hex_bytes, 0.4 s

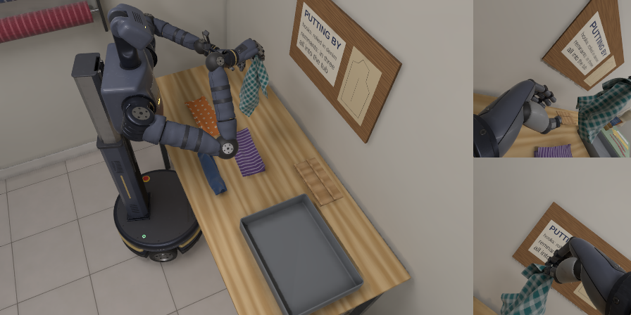R 91 938 1237, 54 73 41, 58 -68 44, 0, tips 16 39 125, 21 51 126, 4 48 126, -13 47 122, -27 49 109. L 15 1133 1405, 39 15 -91, -92 5 -39, 31, tips 15 -24 124, 21 -71 125, 4 -71 125, -13 -70 122, -28 -72 109. Base. Camera 1414, 1 79 61, 100 -1 0

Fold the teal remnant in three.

800800800800800800FFF800800800800800800800800800800800800800800800AD87558998C181B8E1B237FD84180880080A805800817800800800800800800800800800800
